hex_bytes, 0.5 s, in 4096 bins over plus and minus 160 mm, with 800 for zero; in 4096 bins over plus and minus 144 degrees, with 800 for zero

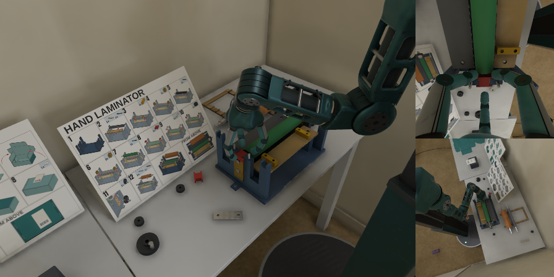R 63 556 584, 1 100 -4, 19 -4 -98, 43, tips 0 -24 152, 21 12 152, -36 21 153. Base. Camera 695, -5 66 75, 100 7 0

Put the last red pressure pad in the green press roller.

80380A770800800800B5B800800800800800800800800800800800800
